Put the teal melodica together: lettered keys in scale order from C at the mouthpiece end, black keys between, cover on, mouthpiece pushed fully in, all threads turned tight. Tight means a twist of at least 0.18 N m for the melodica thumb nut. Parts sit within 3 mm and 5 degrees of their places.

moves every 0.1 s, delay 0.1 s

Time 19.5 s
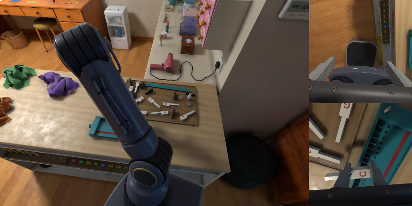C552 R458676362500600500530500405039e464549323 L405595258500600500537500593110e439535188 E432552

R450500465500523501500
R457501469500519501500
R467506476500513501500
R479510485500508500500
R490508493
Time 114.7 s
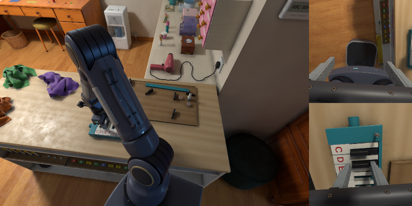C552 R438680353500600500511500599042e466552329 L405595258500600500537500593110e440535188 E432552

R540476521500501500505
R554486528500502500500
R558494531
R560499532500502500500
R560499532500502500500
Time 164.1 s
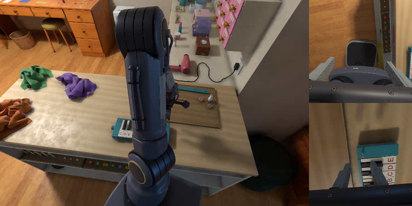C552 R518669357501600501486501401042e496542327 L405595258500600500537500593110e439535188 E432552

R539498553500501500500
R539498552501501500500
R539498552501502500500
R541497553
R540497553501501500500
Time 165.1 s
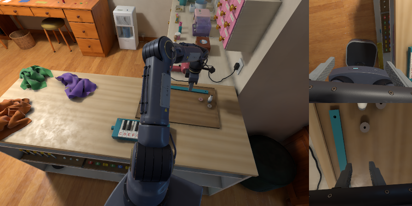C552 R558668412500600499481499402036e508578361 L405595258500600500537500593110e439535187 E432552

R518508523
R509507512501501500500
hold
hold
hold
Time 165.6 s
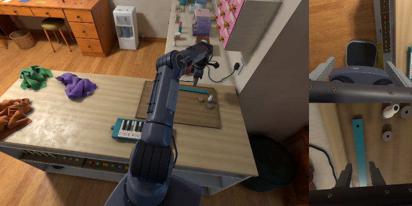C552 R566671423500600499481499402036e518591364 L405595258500600500537500593110e439535187 E432552

R501511499
R502523498
R502529498501499500500
R500525499
R500521499
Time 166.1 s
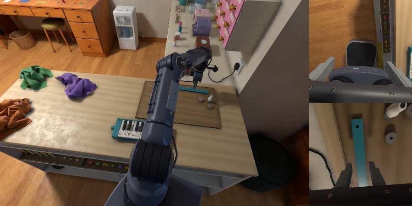C552 R566677423500600500481500402036e519595365 L405595258500600500537500593110e439535187 E432552

R500518499
R501514499
R501510499
hold
R500500499
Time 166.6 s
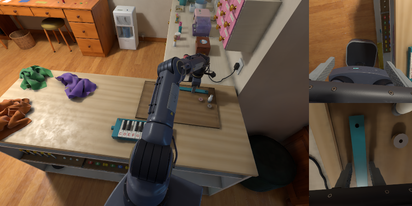C552 R566688423500600501481501402036e520600366 L405595258500600500537500593110e439535187 E432552

hold
R500499499500500500464
R500499499
hold
hold
hold
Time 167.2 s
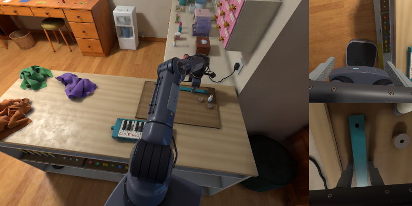C552 R566688423500600501481501402032e520600366 L405595258500600500537500593110e439535187 E432552

hold
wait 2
R500483499
R499466497
R491452490
R481453480 L500500498
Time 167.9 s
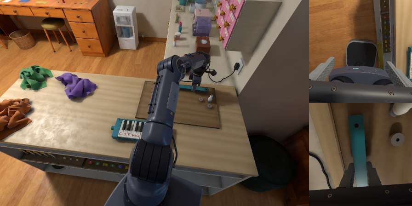C552 R566681422500600501481501402025e519596365 L405595258500600500537500593110e439535187 E432552

R467467466500499500500
R455485455
R451498450499498500500e461454476
R450500449499498500500
R450500448499498500500
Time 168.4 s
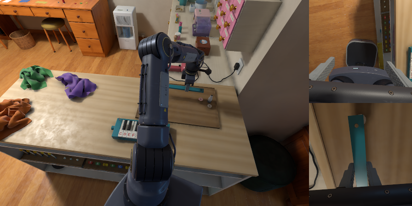C552 R551668408500600502482502402025e502569356 L405595258500600500537500593110e439535187 E432552

R450499449
R449500448500498500500
R450500449
R450500449499498501500
R451500449
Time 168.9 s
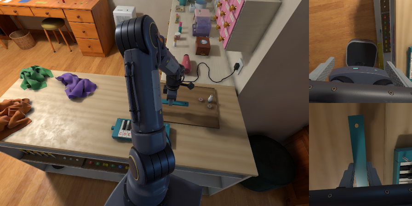C552 R523669379501600502486502401025e492550338 L405595258500600500537500593110e439535188 E432552

R454501452500499500500
R459502458500499500500
R469508468
R481514480
R492511491
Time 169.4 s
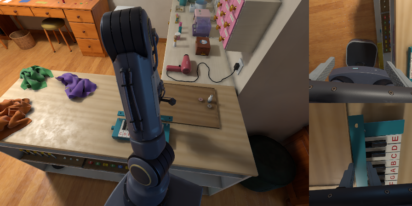C552 R501670358501600501488501401025e489542325 L405595258500600500537500593110e439535188 E432552

hold
R501499499
hold
hold
R500500500500499501500
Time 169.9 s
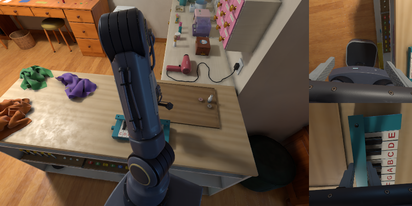C552 R498674355500600501488501401025e488543326 L405595258500600500537500593110e439535188 E432552

R500502500
R500504499
R501505499
R501507499
R501509499
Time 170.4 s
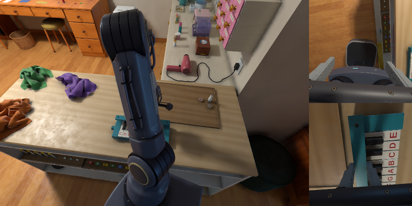C552 R498676355500600501489501401025e488544328 L405595258500600500537500593110e439535188 E432552

R501511499
R501511499
R501510499
R500507499
R500507499
